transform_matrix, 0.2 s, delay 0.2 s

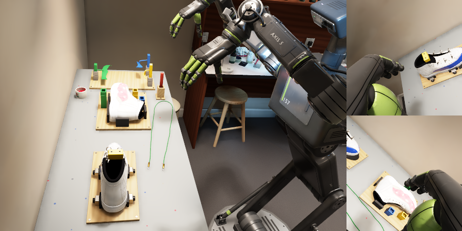R 387 -410 1261, 0 0 -100, 100 0 0, 96, tips 15 -12 123, 21 106 124, 4 106 125, -13 107 122, -28 104 102. L 506 14 1276, 0 0 -100, -100 0 0, 96, tips 15 12 123, 21 -106 124, 4 -106 125, -13 -107 122, -28 -104 102. Base. Camera 865 689 1657, -32 -76 -56, -94 32 11
right matrix: 0.000 1.000 -0.001 0.387 1.000 0.000 0.002 -0.410 0.002 -0.001 -1.000 1.261; gripper: 0.096; thumb: 0.015 -0.012 0.123; index: 0.021 0.106 0.124; middle: 0.004 0.106 0.125; ring: -0.013 0.107 0.122; little: -0.028 0.104 0.102
left matrix: 0.001 -1.000 -0.001 0.506 -1.000 -0.001 0.001 0.014 -0.001 0.001 -1.000 1.276; gripper: 0.096; thumb: 0.015 0.012 0.123; index: 0.021 -0.106 0.124; middle: 0.004 -0.106 0.125; ring: -0.013 -0.107 0.122; little: -0.028 -0.104 0.102
base: 0.000 0.000 0.000

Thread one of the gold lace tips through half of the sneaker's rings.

right matrix: 0.000 1.000 -0.002 0.389 1.000 0.000 0.003 -0.409 0.003 -0.002 -1.000 1.261
left matrix: 0.001 -1.000 -0.003 0.507 -1.000 -0.001 0.002 0.015 -0.002 0.003 -1.000 1.276
base: 0.093 -0.043 0.001
